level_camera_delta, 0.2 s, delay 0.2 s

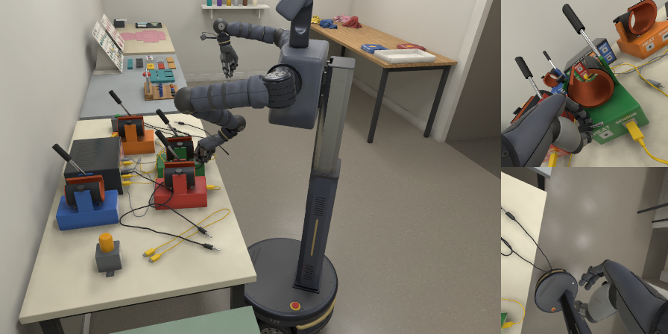R -97 579 1837, 6 74 -67, 33 62 71, 28, tips 15 25 124, 24 68 126, 6 68 125, -10 40 66, -22 39 60. L -177 829 1410, -23 97 -6, 91 24 32, 10, tips 14 -32 124, 24 -53 125, 7 -61 124, -10 -41 57, -21 -40 52. Base. Camera 1711, 2 52 85, 100 -4 0

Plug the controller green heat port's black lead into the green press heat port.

R500500500t500499500i500499500m500500500r500500500l500500500 L499501500500498500507t500504500i500496500m500496500r500500500l500501501 B500500500
